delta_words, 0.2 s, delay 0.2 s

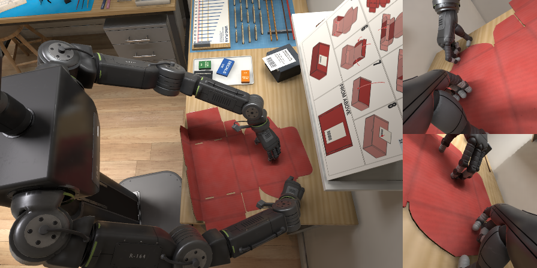R 210 923 196, 11 99 3, 41 -7 91, 27, tips 12 12 90, 13 66 91, 6 37 62, -8 34 56, -18 33 51. L 145 908 353, 1 100 0, -57 0 82, 66, tips 13 0 105, 18 -79 105, 4 -77 105, -10 -79 102, -24 -80 90. Base. Camera 1723, -9 90 43, 99 10 0

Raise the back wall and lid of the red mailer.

R up 3 away 4 tipaway 11 tipright 5 open 1t501499500i500502500m500499500r501500500l500500500 L left 2 down 12 away 1 tipleft 1 open 2t501499501i500500500m499493502r500499500l500500500 B500500500
